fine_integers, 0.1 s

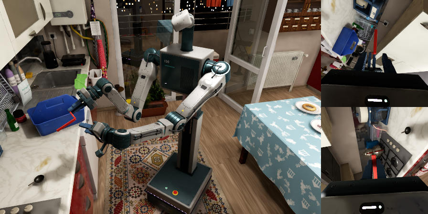R 729 -297 399, 87 -31 -39, -36 16 -92, 10. L 782 -141 390, 8 -99 -8, 39 -4 92, 40. Camera 1266 576 1012, -71 -45 -54, -54 84 0
72949,-29722,39918,-12324,18079,-11745,1031,78231,-14129,39007,16066,3916,-2414,3979

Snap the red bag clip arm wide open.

71619,-34488,39140,-9799,19496,-11800,7,74489,-10948,40887,16053,3877,-2447,3978
